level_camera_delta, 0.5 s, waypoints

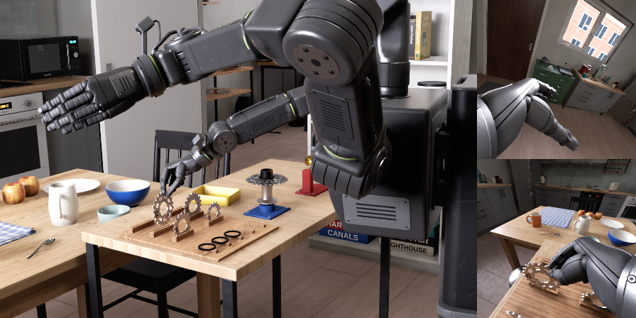R -194 467 1609, -34 81 -48, -82 0 58, 0, tips 13 35 104, 20 43 105, 6 44 105, -8 33 49, -18 33 45. L -259 143 970, -83 45 33, 37 0 93, 81, tips 13 10 103, 18 -89 104, 3 -89 105, -11 -90 102, -24 -88 86. Base. Camera 567, -1 23 97, 100 3 0

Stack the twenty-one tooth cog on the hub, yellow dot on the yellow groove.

R561438533465534492501t504528484i495485492m498485491r499502498l500501499 L501500500500500500500 B500500500
